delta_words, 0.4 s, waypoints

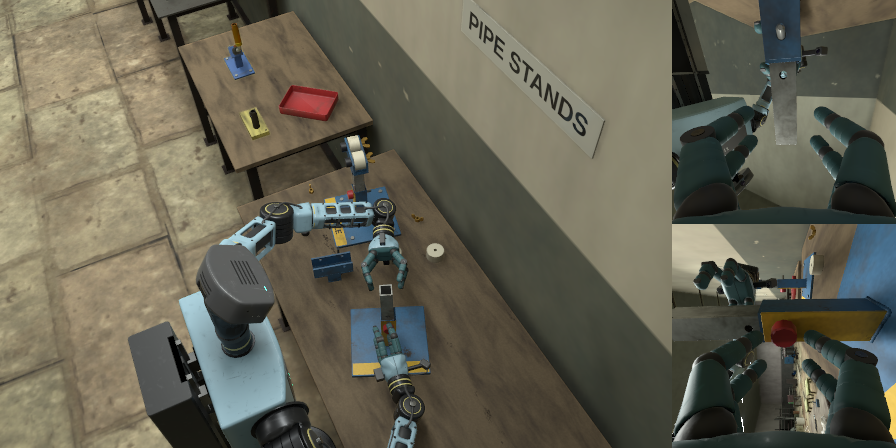R 0 1492 840, -24 1 97, 0 100 -1, 41, tips 18 -29 131, 19 28 131, -19 29 131, -19 -28 131. L 13 1395 942, -2 8 -100, 100 -8 -3, 62, tips 18 39 131, 19 -39 131, -19 -39 131, -19 39 131. Base. Camera 2375, -6 77 63, 100 8 0

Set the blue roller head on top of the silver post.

R up 1 near 5 tipaway 0 close 1t500500500i500500500m500500500r500500500 L left 40 down 3 away 67 tipaway 22 cw 2 tipright 22 open 1t500500500i500500500m500500500r500500500 B500500500
